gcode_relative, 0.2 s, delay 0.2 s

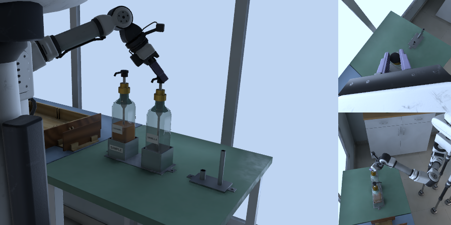R 854 -100 316, 34 -53 -78, -84 -55 0, 26. Base. Camera -139 -397 491, 93 25 -27, 27 -96 5

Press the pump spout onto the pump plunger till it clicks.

G91 G1 X0.0 Y0.0 Z0.0 A-0.1 B-0.1 C0.0 S44.2
